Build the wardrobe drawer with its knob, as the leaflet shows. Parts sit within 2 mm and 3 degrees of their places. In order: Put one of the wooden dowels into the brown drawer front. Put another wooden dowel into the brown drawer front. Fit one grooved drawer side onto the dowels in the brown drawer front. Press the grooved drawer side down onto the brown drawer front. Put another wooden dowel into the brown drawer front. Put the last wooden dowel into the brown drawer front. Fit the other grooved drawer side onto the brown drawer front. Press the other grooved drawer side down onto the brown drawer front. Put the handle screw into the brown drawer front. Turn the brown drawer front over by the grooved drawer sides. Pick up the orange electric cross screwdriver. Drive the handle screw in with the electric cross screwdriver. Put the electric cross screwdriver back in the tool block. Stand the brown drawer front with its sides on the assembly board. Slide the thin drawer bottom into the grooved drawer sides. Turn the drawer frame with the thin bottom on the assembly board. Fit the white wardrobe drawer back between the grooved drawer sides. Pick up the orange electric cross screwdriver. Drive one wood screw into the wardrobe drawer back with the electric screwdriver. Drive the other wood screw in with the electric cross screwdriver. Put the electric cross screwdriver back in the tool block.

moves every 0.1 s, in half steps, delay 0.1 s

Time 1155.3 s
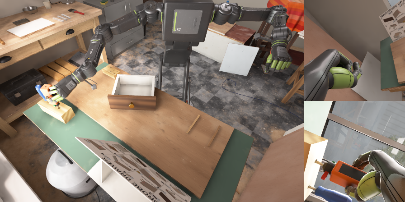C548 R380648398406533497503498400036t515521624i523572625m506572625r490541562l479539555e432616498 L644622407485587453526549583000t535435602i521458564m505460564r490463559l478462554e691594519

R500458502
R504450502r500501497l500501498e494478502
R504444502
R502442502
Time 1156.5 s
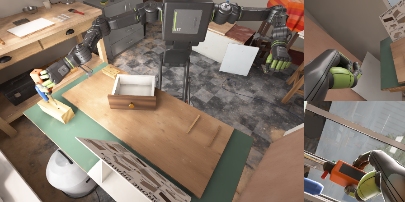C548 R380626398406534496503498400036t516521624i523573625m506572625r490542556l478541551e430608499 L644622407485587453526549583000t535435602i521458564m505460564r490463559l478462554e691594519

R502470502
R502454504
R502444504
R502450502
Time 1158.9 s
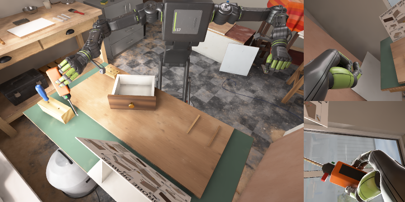C548 R417605377432528432549447430036t513521624i524572625m506572625r490543556l478542551e429613503 L644622408485587453526549583000t535435602i521458564m505460564r490463559l478462554e691594519

R546456509476476494500t506546479
R540456520474476496500
R532458532474476496500
R525456542474478496500
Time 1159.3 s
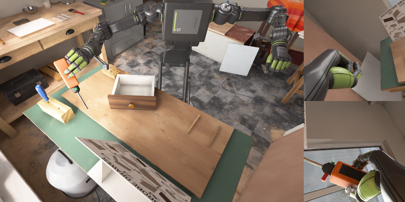C548 R426597379446518418556435449036t513521624i524572625m506572625r490543556l478542551e430619505 L644622407485587453526549583000t535435602i521458564m505460564r490463559l478462554e691594519

R521456550474480498500
R517460560474480500500
R511464570474480504500
R505470584476482508500t507546479
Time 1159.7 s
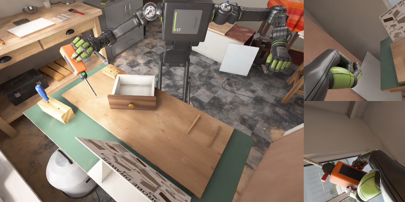C548 R431587391462499407562426475036t513521624i524572625m506572625r490543556l478542551e436636512 L644622408485587453526549583000t535435602i521458564m505460564r490463559l478462554e691594519

R501478596478482510500
R499486604482484512500e523544554
R497494606486486516500e521536560
R497506604492490520500
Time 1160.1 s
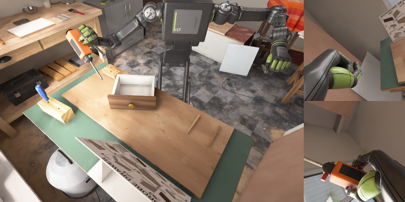C548 R432583409474484405569428492036t514521624i524572625m506572625r490543556l478542551e439643521 L644622408485587453526549583000t535435602i521458564m505460564r490463559l478462554e691594519

R499514604496492522500
R501520604500492522500
R501524602504494522500
R501530598510496524500
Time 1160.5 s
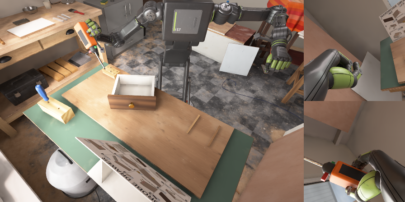C548 R432587435484478404582442499036t514521624i524572625m506572625r490543556l478542551e444648542 L644622408485587453526549583000t535435602i521458564m505460564r490463559l478462554e691594519

R503536596514496526500
R505540594518498526500
R505542592520500526500t507546479
R505540586522500524500
